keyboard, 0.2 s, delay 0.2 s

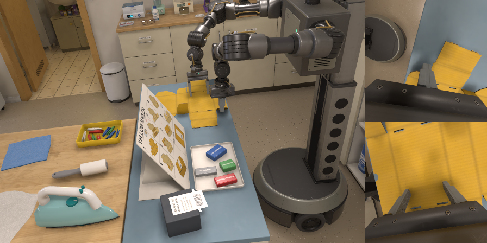R -1 865 1534, 1 93 -37, -100 0 -4, 82. L 102 839 1313, -4 100 -7, -99 -5 -15, 0. Base. Camera 882, -6 56 83, 99 11 0

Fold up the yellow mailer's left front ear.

R> x1 L> r5 w21
